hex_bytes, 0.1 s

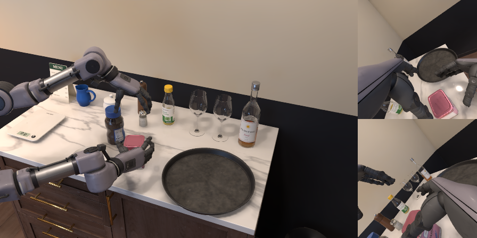R -152 729 930, -11 18 98, 99 0 11, 96, tips 15 -12 123, 26 105 124, 5 106 125, -16 106 122, -40 102 103. L -161 636 1003, 6 100 0, -100 6 1, 96, tips 15 12 123, 26 -105 124, 5 -106 125, -16 -106 122, -40 -102 103. Base. Camera 1803, 1 56 83, 100 -1 0

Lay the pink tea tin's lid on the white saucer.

7948028158008008000008008008008008008008008008008008008008008008007FE806871800800800000800800800800800800800800800800800800800800800800800800
